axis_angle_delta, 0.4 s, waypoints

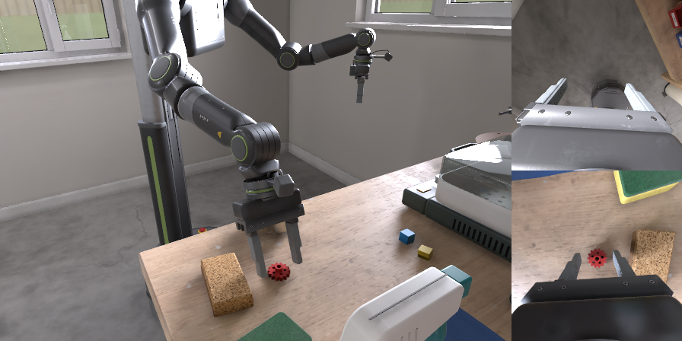R 545 -706 25, 25 -26 -93, -72 -70 0, 60. L 641 234 97, 0 0 -100, 0 -100 0, 110. Camera 659 -1179 431, -28 86 -42, 96 29 -3

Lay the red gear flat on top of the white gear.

right position: 0.0 -0.1 -1.0; gripper: 2.7
left position: 0.0 0.0 0.0; rotation: -0.75 -0.66 0.03 0.1
